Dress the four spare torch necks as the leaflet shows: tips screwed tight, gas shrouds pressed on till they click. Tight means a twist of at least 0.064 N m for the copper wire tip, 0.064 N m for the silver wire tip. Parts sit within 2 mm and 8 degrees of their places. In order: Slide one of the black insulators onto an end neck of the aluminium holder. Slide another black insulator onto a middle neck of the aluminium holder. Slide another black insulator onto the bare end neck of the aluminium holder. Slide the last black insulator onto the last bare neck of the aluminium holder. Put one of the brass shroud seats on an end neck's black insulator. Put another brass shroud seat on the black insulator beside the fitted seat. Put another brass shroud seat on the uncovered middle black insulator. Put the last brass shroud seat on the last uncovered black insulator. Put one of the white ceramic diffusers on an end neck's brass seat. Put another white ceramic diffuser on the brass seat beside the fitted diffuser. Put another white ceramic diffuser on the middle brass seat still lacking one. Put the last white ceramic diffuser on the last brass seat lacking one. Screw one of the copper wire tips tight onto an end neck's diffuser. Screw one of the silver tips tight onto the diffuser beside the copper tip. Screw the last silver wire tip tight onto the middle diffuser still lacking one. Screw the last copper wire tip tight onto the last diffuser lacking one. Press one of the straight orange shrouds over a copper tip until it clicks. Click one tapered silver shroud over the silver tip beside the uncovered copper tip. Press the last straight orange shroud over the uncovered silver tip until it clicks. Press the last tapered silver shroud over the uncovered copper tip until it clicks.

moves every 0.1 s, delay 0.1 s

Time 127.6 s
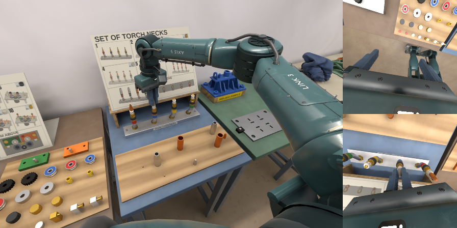C541 R479594369500600499415500447011e544533332 L384565255500600500591500541110e373517181 E476541

R500500501500555500500
R500500501500555500500
R500500501501555500500
R500500501501555500500
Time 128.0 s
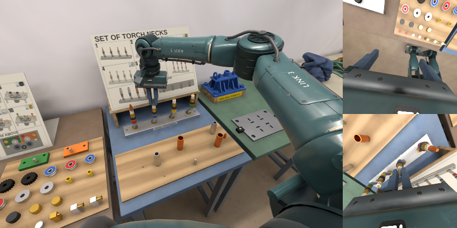C541 R479594369500600499401500516011e543532332 L384565255500600500591500541110e373517181 E476541

R500500501500555501500
R500500501500555501500
R500500501500555500500
R500500501500555500500
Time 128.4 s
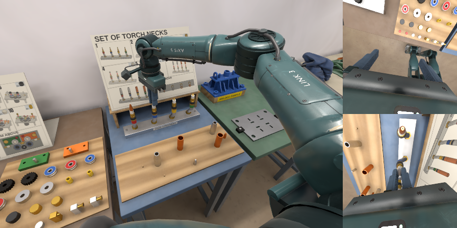C541 R479594369500600499455501589011e543530332 L384565255500600500591500541110e373517181 E476541

R500500501500556500500
R500500501500552500500
R500500501501532500500
hold
